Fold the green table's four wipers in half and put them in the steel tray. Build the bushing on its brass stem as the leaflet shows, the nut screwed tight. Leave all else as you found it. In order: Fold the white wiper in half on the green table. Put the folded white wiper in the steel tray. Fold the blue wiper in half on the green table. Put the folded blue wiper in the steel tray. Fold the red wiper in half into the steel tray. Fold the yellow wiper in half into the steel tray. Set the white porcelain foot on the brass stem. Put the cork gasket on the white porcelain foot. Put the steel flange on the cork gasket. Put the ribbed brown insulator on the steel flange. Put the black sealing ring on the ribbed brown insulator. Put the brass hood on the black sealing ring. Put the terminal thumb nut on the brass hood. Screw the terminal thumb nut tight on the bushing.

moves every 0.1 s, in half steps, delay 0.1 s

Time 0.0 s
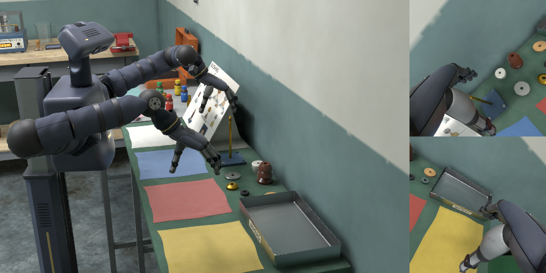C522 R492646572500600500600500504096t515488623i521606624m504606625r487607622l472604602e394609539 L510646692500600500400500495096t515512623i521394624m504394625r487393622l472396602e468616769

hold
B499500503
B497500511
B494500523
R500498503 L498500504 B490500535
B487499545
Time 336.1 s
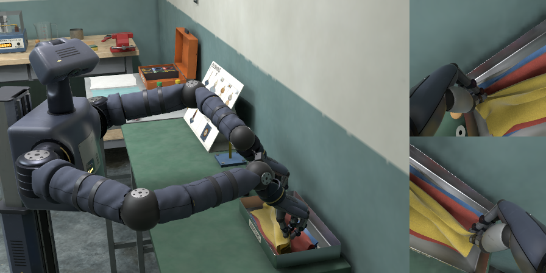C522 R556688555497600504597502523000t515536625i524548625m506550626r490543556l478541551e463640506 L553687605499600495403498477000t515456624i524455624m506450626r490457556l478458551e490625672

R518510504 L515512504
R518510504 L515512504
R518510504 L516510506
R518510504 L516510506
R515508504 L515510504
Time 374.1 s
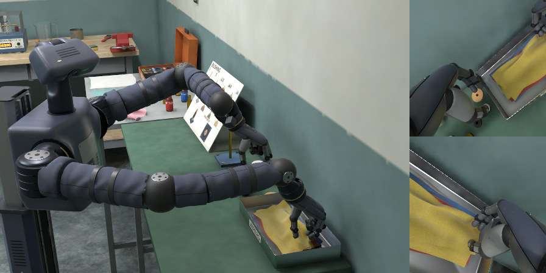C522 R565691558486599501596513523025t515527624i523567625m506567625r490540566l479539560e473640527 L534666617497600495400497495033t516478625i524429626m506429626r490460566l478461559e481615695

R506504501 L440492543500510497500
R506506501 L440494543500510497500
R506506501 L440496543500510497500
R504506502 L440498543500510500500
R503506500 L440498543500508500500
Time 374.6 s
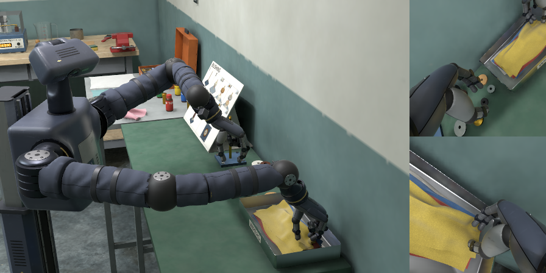C522 R567692558486599501596513523025t515527624i523567625m506567625r490540566l479539560e474641530 L518664629500600495400500504033t516478625i524429626m506429626r490460566l478461559e471615711

R502506499 L439498541500508500500
R502508499 L439500541500508500500
R501508502 L442500536501506502500e454506543
R501508502498500501500 L449500532501504502500
R500508500 L460498523501504502500
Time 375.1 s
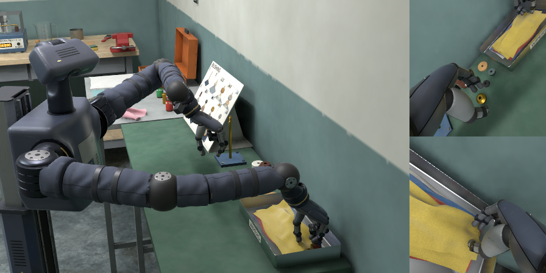C522 R567694558486599501596513523025t515527624i523567625m506567625r490540566l479539560e474642531 L502664640500600495401500511033t516478625i524429626m506429626r490460566l478461559e459618725

L471500518
L486500508
hold
L500500500
L500500500
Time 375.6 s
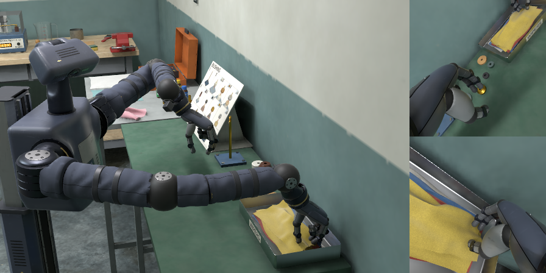C522 R567695559486599500596514523025t515527624i523567625m506567625r490540566l479539560e474642532 L495663644499600495401500513033t516478625i524429626m506429626r490460566l478461559e454620729

Rm500499500
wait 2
R497502500
R496502501
R493502500
R491502501
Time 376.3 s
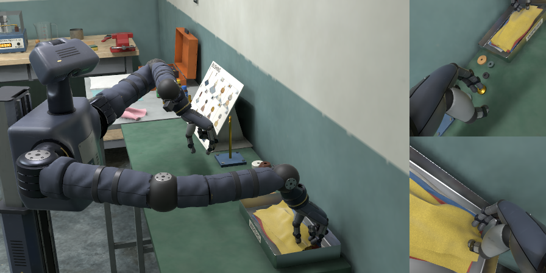C522 R567695559486599500596514523025t515527624i523567625m506566625r490540566l479539560e474642531 L495663644499600495401500513033t516478625i524429626m506429626r490460566l478461559e454620729

R491502501
R491500504m500501500
R492500503
R494500499
R497500500
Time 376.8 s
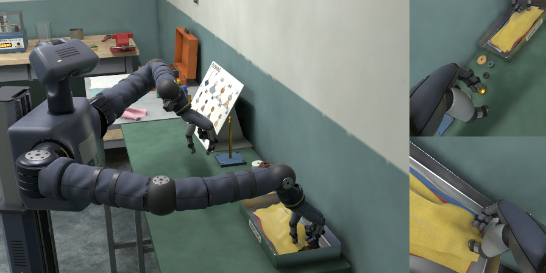C522 R565695559486599500596514523025t515527624i523567625m506567625r490540566l479539560e473643527 L495663644499600495401500513033t516478625i524429626m506429626r490460566l478461559e454620729

hold
hold
R498496501
R500492503502500499500m500499500
R501486502
R501482502
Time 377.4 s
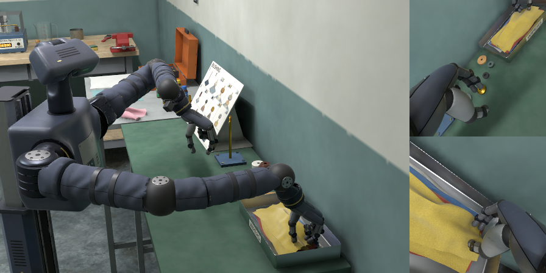C522 R564695559486599500596514523025t515527624i523567625m506567625r490540566l479539560e473642526 L495663644499600495401500513033t516478625i524429626m506429626r490460566l478461559e454620729

R501480502
R503478500
R504478499502500499500
R504478499502500496500
R504480499501500494500
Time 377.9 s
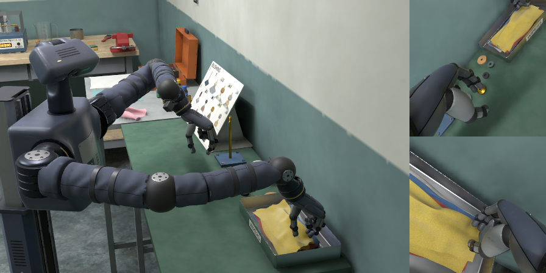C522 R565689560487599501596513523025t515527624i523567625m506566625r490540566l479539560e473640527 L495663644499600495401500513033t516478625i524429626m506429626r490460566l478461559e454620729

R507482500501500494500
R506486501
R504490499500500497500
hold
hold
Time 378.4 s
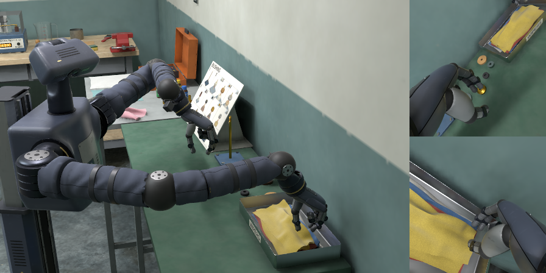C522 R567685560490600502597509523025t515527624i523567625m506566625r490540566l479539560e473639526 L495663644499600495401500513033t516478625i524429626m506429626r490460566l478461559e454620729

R500498500
hold
Rt500496500i500504500m500505500
R494500499500502497500t500487500i500513500m500513500
R488500497501506494500t500481500i500519500m500519500
R481500494500510490500e483492448
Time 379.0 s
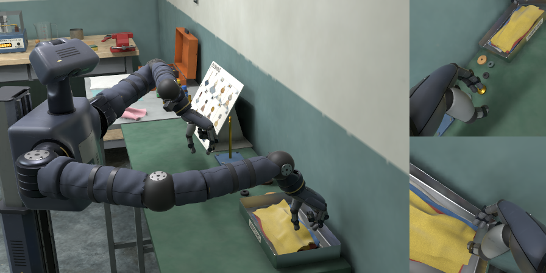C522 R566685560492600502597507522040t515520624i524574626m506575625r490540566l479539560e472639525 L495664644499600495401500513033t516478625i524429626m506429626r490460566l478461559e454620729

R475500496501510487500
R470502497502512486500
R470504497504514485500
R473504497502512486500
R476502497502512486500
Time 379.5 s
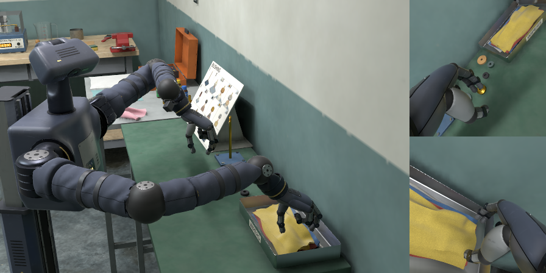C522 R560685558505600504599494511064t515507624i524586625m506586625r490540566l479539560e466638511 L495663644499600495401500513033t516478625i524429626m506429626r490460566l478461559e454620729

R482504498502512486500
R484504499501510487500
R489506498500510490500
R493506497500510490500
R496512501500508490500
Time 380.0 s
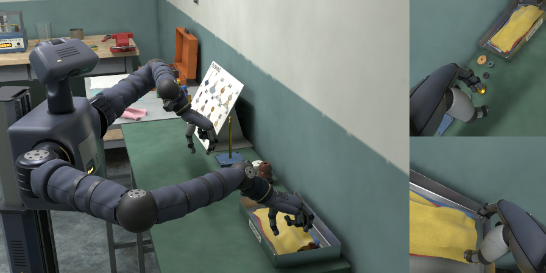C522 R556686558518598503598482501064t515507624i524586625m506586625r490540566l479539560e462639504 L495663644499600495401500513033t516478625i524429626m506429626r490460566l478461559e454620729

R497518502500506490500
R497524500500506490500
R499524498500506493500e500510500
R500522500501504494500
R501514502499502496500
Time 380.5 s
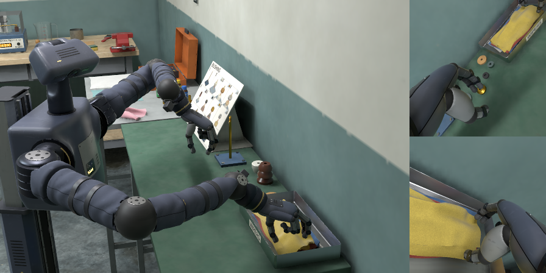C522 R556692558526597502596474495064t515507624i524586625m506586625r490540566l479539560e461643502 L495664644499600495401500513033t516478625i524429626m506429626r490460566l478461559e454620729

hold
hold
hold
R497502500
R499504498
R500508500
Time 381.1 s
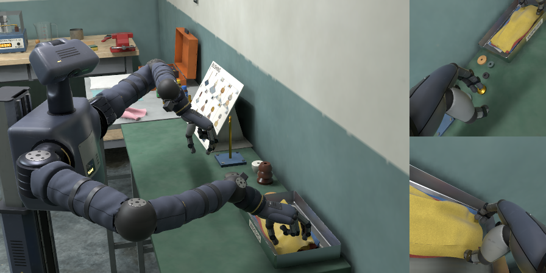C522 R556693558527596502596473494064t515507624i524586625m506586625r490540566l479539560e461644503 L495663644499600495401500513033t516478625i524429626m506429626r490460566l478461559e454620729

R500508500
R500510500
R499510498
R498508501
R498504501
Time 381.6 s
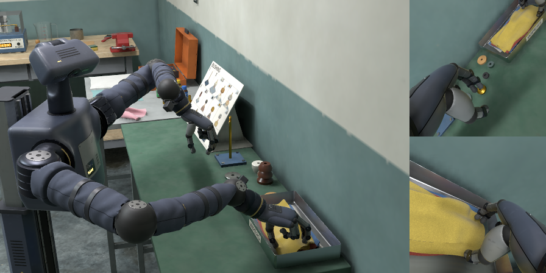C522 R556696558527596502596473494064t515507624i524586625m506586625r490540566l479539560e461645503 L495663644499600495401500513033t516478625i524429626m506429626r490460566l478461559e454620729

R500502500
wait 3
R500500500
hold
R500502500
hold
R500502500
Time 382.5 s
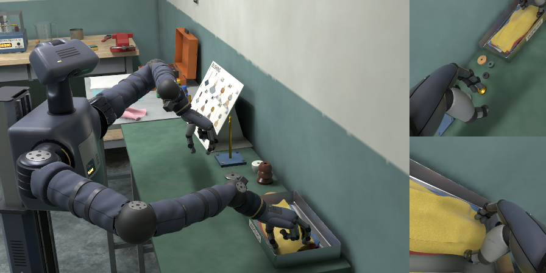C522 R556697558527596502596473494064t515507624i524586625m506586625r490540566l479539560e460646503 L495663644499600495401500513033t516478625i524429626m506429626r490460566l478461559e454620729

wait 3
R500502500
Rt501500500
R500502500
hold
R500502500500500497500
hold
hold
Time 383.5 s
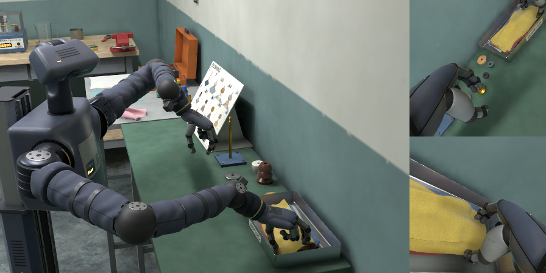C522 R556697558528596502596472494064t515508624i524586625m506586625r490540566l479539560e460646503 L495663644499600495401500513033t516478625i524429626m506429626r490460566l478461559e454620729

Ri497493500m498493500
Ri497486500m498487500
hold
hold
hold
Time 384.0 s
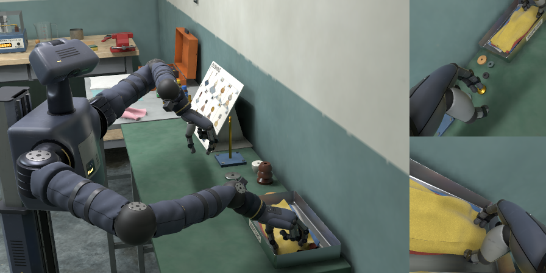C522 R556697558528596502596472494051t515508624i521573626m504574625r490540566l479539560e460646503 L495663644499600495401500513033t516478625i524429626m506429626r490460566l478461559e454620729

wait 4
Ri501491501m499490501
hold
Ri500490500m500489500
Ri500493499m500493499
hold
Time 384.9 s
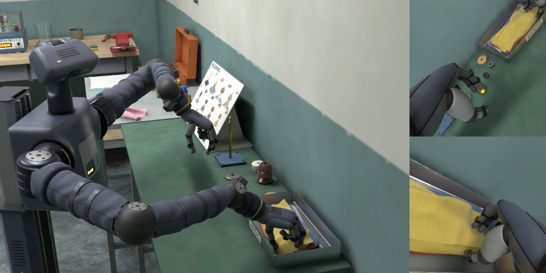C522 R556697558528596502596472494040t515508624i521563626m504562626r490540566l479539560e460646503 L495663644499600495401500513033t516478625i524429626m506429626r490460566l478461559e454620729

hold
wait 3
R500496500
R500488500
R500478500500500500500
R500470500500500503500
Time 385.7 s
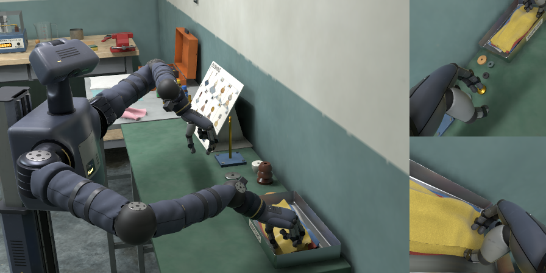C522 R556696558528596502596472494037t515508624i521560626m504559625r490540566l479539560e460646502 L495663644499600495401500513033t516478625i524429626m506429626r490460566l478461559e454620729

R500466503500498507500
R499464506501496512500
R499476506501496509500
R500490503
hold
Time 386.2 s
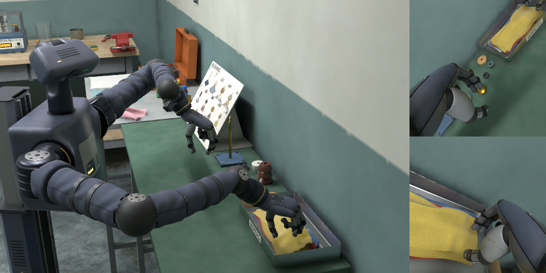C522 R555688559522598503598478496037t515508624i521560626m504559625r490540566l479539560e461641503 L495663644499600495401500513033t516478625i524429626m506429626r490460566l478461559e454620729

R500500500
R498494501500500503500
R495484503499498506500
R492470506500498507500
R487462509501496512500
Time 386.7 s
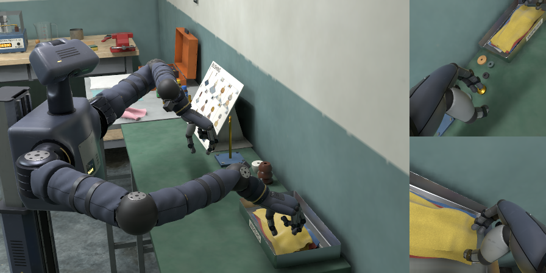C522 R555686559520598503598480497037t515508624i521560626m504559625r490540566l479539560e461640503 L495663644499600495401500513033t516478625i524429626m506429626r490460566l478461559e454620729

R479460512500496514500
R474466516499496513500
R468472518498496511500
R462474520498496511500
R456476521498496511500
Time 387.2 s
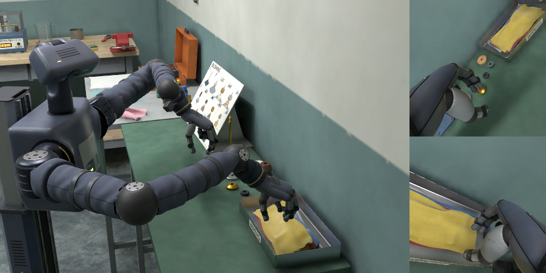C522 R549678563509600503600491500037t515508624i521560626m504559625r490540566l479539560e462634504 L495663644499600495401500513033t516478625i524429626m506429626r490460566l478461559e454620729

R453480524497496510500e495476496
R451486525496498508500
R452488522497498507500
R458494520498498504500
R469496515
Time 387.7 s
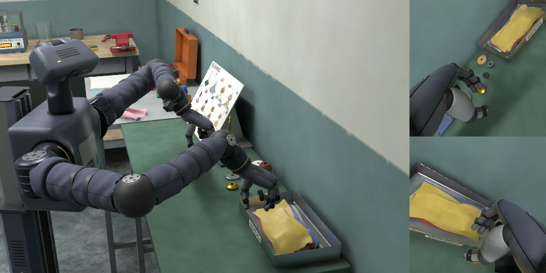C522 R536673569501600501600499503037t515508624i521560626m504559625r490540566l479539560e461629503 L495663644499600495401500513033t516478625i524429626m506429626r490460566l478461559e454620729

R481500508500498503500
R492500503
hold
hold
Ri500501500
Rt500497501i499509502m501496497
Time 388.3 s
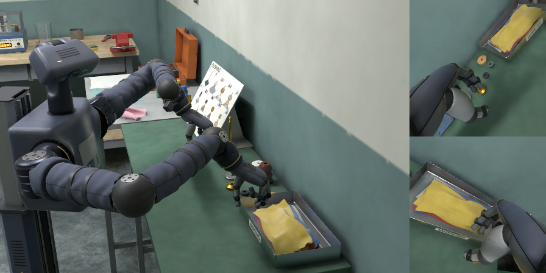C522 R531672571500600500600500504037t515508624i521560626m504559625r490540566l479539560e460629503 L495663644499600495401500513033t516478625i524429626m506429626r490460566l478461559e454620729

Rt500490501i498525503m501485481
Rt500484500i497538500m502483464
Rt500484498i495536496m500490459
Rm500499470
Rm501501487
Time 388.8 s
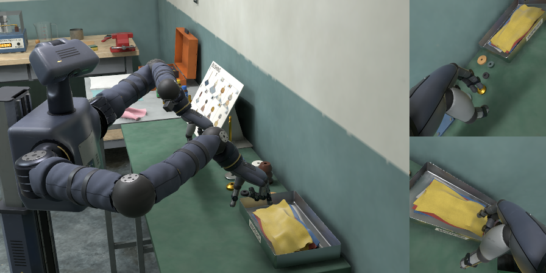C522 R531672571500600500600500504066t515491624i517600626m505542585r490540566l479539560e460629503 L495663644499600495401500513033t516478625i524429626m506429626r490460566l478461559e454620729

Rm501500494
Rm501500496
B500500501
Rm500500499 B501500508
B503500521
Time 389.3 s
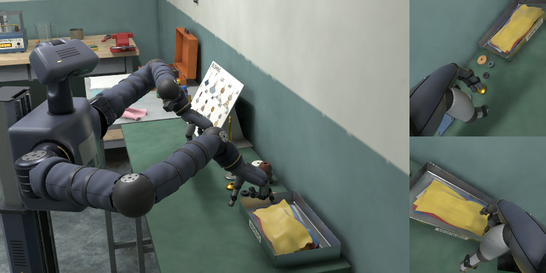C522 R531672571500600500600500505072t515488623i516605624m506544574r490540566l479539560e460629503 L495663644499600495401500513033t516478625i524429626m506429626r490460566l478461559e454620729

R500500503 B505500535
L501500504 B506500546
R501500504 B507500556
B508501565
R500498503 L498500501 B509501572
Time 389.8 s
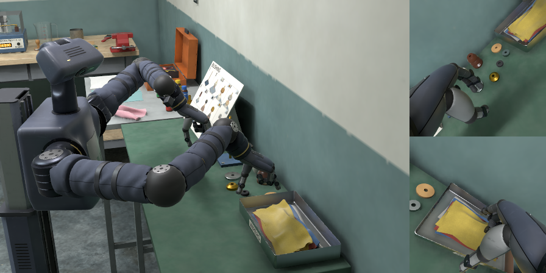C522 R538672595500600500598500520072t515488623i516605624m506543575r490540566l479539560e476629514 L491663661500600495400500497033t516478625i524429626m506429626r490460566l478461559e440620737

B510501576
B511501578
B510501578
B510501576
B509501571
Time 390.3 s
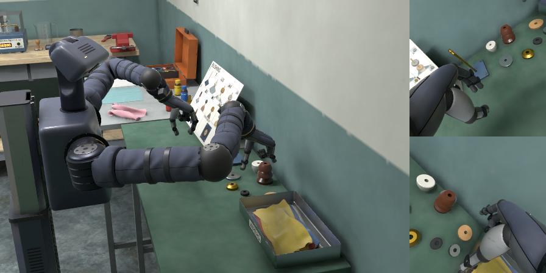C522 R541672639499600500588500547072t515488623i516605624m506543575r490540566l479539560e504629543 L477664689501600495405500469033t516478625i524429626m506429626r490460566l478461559e407620748

B509501565
B508500556
R500500497 B506500545
B504500533
B503500520
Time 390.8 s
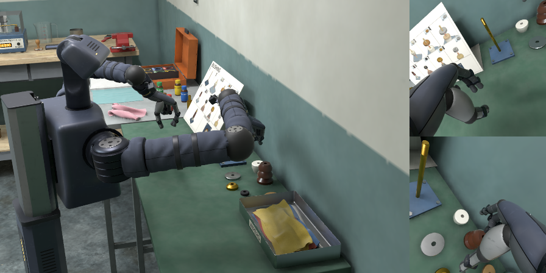C522 R536672671499600500577501564072t515488623i516605624m506543575r490540566l479539560e520629572 L462664707502600495413500450033t515478625i524429626m506429626r490460566l478461559e379620749

R500500497 L500498497
R502500496 L503500498
R502500496
hold
hold
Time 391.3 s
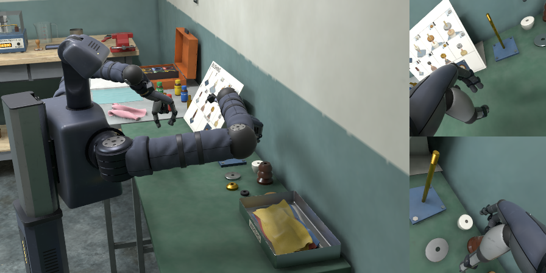C522 R535672674500600500575500566072t515488623i516605624m506543575r490540566l479539560e522629577 L461663708502600496415500448033t516478625i524429626m506429626r490460566l478461559e375620749

L500500500
hold
hold
hold
hold
R505502504t500504501i499496501
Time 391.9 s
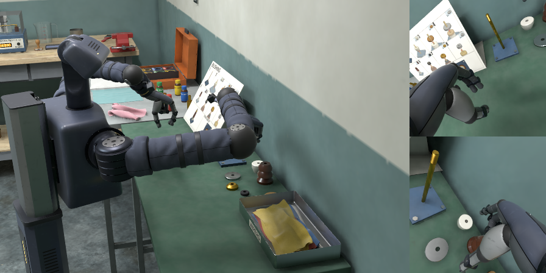C522 R535672674500600500575500566072t515488623i516605624m506543575r490540566l479539560e522629576 L461663708502600496415500448033t516478625i524429626m506429626r490460566l478461559e376620749

R511504509t500511501i499489501
R517506517500498500500t500512501i500489501
R520510520t500511501i500490501
R523514523t500512501i501488501m500500499r500500499l500500499
R525518521500498497500t500503500i500496500m500500499r499500500l499500500
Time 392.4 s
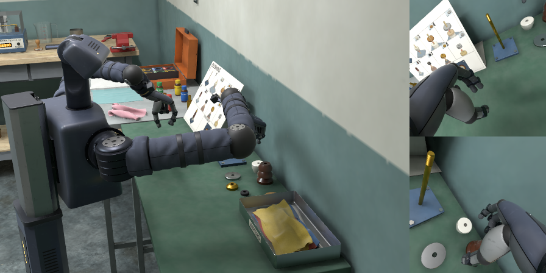C522 R538674677499600500575501567053t515500624i515593625m506543575r490540566l479539560e522630579 L461663708502600496415500448033t516478625i524429626m506429626r490460566l478461559e376620749

R523522518t500508500i500492500l500500499
R520524515500498500500t501525497i501476497m500500497r500501498l500501498
R517526513t500505500i500495500m500500501r501500500l501500500
R514530512500498500500t500493500i500509500m500500501r500500501
R511532509t499484500
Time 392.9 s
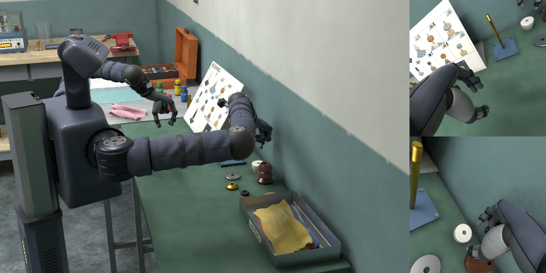C522 R544680682500600500574500568022t516521624i516571625m506543572r490541565l479540558e522634584 L461663708502600496415500448033t516478625i524429626m506429626r490460566l478461559e376620749

R510530507502498499500l500500501
R506526505
R504518502
hold
R500502500
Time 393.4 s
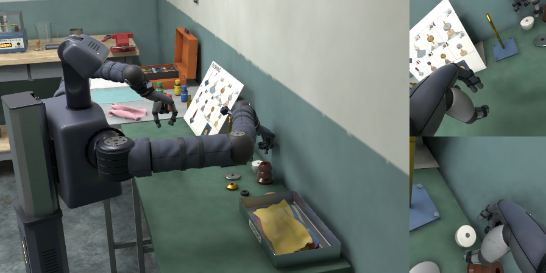C522 R546687684500600500573500569046t515505624i515589626m506544574r490540566l479539560e522638586 L461663708502600496415500448033t516478625i524429626m506429626r490460566l478461559e376620749

R500500500
hold
Rt500503500i500498499
R500504500i500497499e498492501
R500508500t500506500i500497500e500496500
R500512500t500501500
R500516500
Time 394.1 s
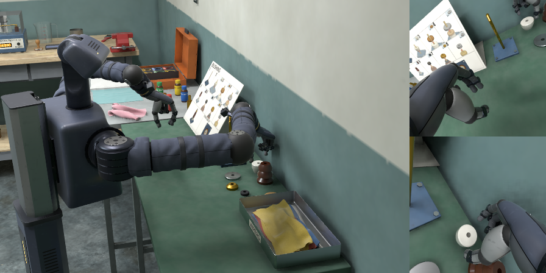C522 R546688684500600500573500569042t515508624i515586625m506544574r490540566l479539560e522637586 L461663708502600496415500448033t516478625i524429626m506429626r490460566l478461559e376620749

R502518499
R500520500
R499520498
R499518498
R500514500
